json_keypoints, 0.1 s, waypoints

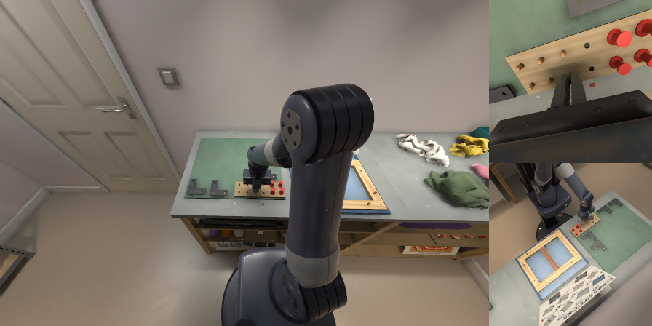R 409 114 48, 0 0 -100, 1 -100 0, 7. Base. Camera 19 156 682, 65 1 -76, 2 -100 0
{"arm": {"points": [408.6, 113.6, 168.1, 408.7, 127.2, 48.1, 408.9, 100.5, 48.0]}, "base": [0.0, 0.0, 0.000]}

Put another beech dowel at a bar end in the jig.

{"arm": {"points": [412.8, 93.7, 201.4, 413.2, 104.6, 81.4, 413.2, 83.9, 81.3]}, "base": [0.1, 0.1, 0.000]}
